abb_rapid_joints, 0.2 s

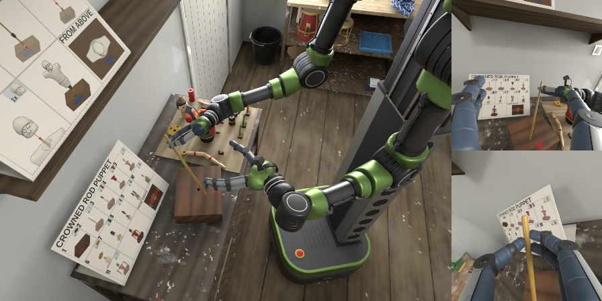R joints -1 5 72 111 -53 15, 671 -87 1027, 91 30 -29, 9 -82 -57, 4, tips 0 -10 145, 12 11 147, -12 12 146. L joints 18 -11 113 87 -93 15, 518 129 1177, 82 -57 -9, -57 -82 0, 126, tips 0 75 145, 12 -74 147, -12 -74 147. Torso joints 794. Base. Camera 560 616 1877, -7 -60 -80, -99 15 -4
T_ROB_R: MoveAbsJ [-1.3,4.6,72.4,111.3,-52.9,15.3], vmax, fine, tool0;
T_ROB_R: g_MoveTo 3.9;
T_ROB_R: Set_thumb [0.0,-9.6,144.7];
T_ROB_R: Set_index [11.5,11.2,146.8];
T_ROB_R: Set_middle [-11.5,11.6,146.4];
T_ROB_L: MoveAbsJ [17.6,-11.0,113.3,86.7,-93.2,15.4], vmax, fine, tool0;
T_ROB_L: g_MoveTo 126.1;
T_ROB_L: Set_thumb [0.0,75.2,145.4];
T_ROB_L: Set_index [11.5,-74.1,146.5];
T_ROB_L: Set_middle [-11.5,-74.1,146.5];
Set_torso [794.0];
Set_base [0.0,0.0,0.0];

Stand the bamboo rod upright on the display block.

T_ROB_R: MoveAbsJ [-1.6,4.2,74.4,107.5,-57.1,11.6], vmax, fine, tool0;
T_ROB_R: g_MoveTo 0.0;
T_ROB_R: Set_thumb [0.0,6.7,137.3];
T_ROB_R: Set_index [11.5,-5.5,139.0];
T_ROB_R: Set_middle [-11.5,-3.4,139.9];
Set_base [0.0,0.1,0.0];
